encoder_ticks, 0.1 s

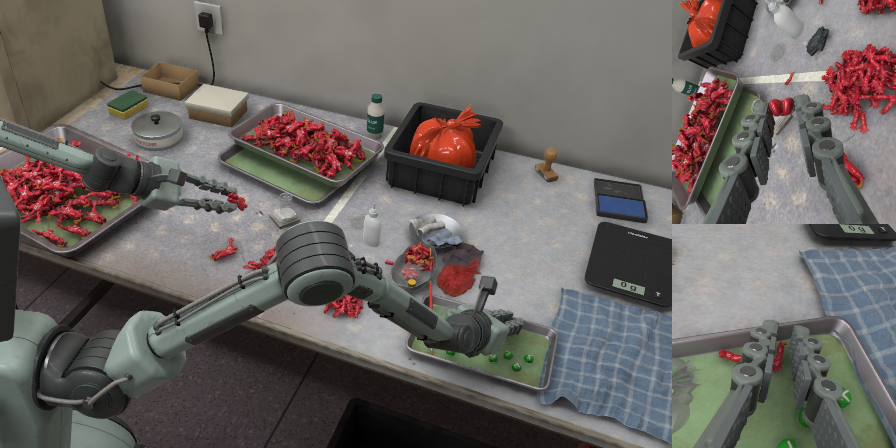R joints 169 51 121 92 -58 -23 25, 426 -813 40, 68 -52 -52, -61 -79 0, 13. L joints 139 -1 -126 102 -133 12 -116, 541 -254 172, 47 -71 -52, -84 -18 -51, 20. Torso joints 217. Camera -468 -597 979, 76 10 -64, 14 -99 1
3976,2628,3430,3100,1393,1792,2335,13,3627,2039,620,3212,535,2182,731,20,217

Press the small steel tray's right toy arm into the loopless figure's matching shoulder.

3936,2624,3438,3102,1418,1768,2337,13,3626,2039,621,3213,534,2184,731,0,218
